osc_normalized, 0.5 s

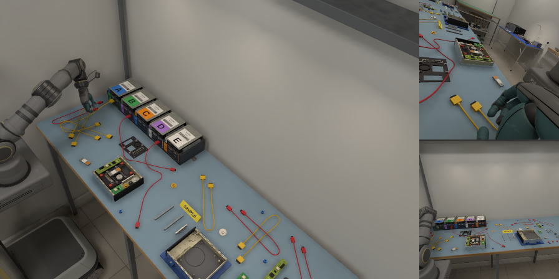R 501 108 102, 26 -25 -93, -72 -70 -1, 9, tips 15 24 91, 15 55 91, 5 36 62. Base. Camera -26 -1078 1203, 54 45 -72, 71 -70 10

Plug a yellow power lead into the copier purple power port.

[-0.253, 0.084, -0.009, -0.067, 0.010, -0.886, 0.78, 0.000, 0.000, 0.000, 0.000, 0.000, 0.000, 0.000, 0.000, 0.000, 0.000, 0.000, 0.000]
